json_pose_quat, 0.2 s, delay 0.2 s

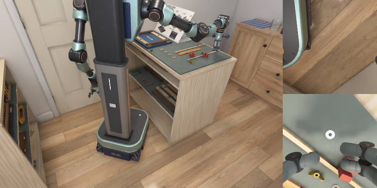R 446 -673 871, 0 0 -100, -100 -1 0, 25, tips 0 -22 130, 12 21 131, -12 21 130. L 80 286 428, 0 6 -100, 3 100 6, 126, tips 0 75 145, 12 -74 147, -12 -74 147. Base. Camera -1018 -440 1480, 76 20 -62, 26 -97 0
{"right": {"position": [0.446, -0.673, 0.871], "rotation": [0.001, -0.710, 0.705, -0.002], "gripper": 0.025, "thumb": [0.000, -0.022, 0.130], "index": [0.012, 0.021, 0.131], "middle": [-0.012, 0.021, 0.130]}, "left": {"position": [0.080, 0.286, 0.428], "rotation": [0.003, -0.014, -0.999, -0.030], "gripper": 0.126, "thumb": [0.000, 0.075, 0.145], "index": [0.012, -0.074, 0.147], "middle": [-0.012, -0.074, 0.147]}, "base": [0.000, 0.000, 0.000]}

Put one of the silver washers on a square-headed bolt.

{"right": {"position": [0.445, -0.680, 0.848], "rotation": [0.002, -0.709, 0.705, -0.002], "gripper": 0.026, "index": [0.012, 0.021, 0.130]}, "left": {"position": [0.080, 0.285, 0.429], "rotation": [0.002, -0.013, -0.999, -0.031]}}
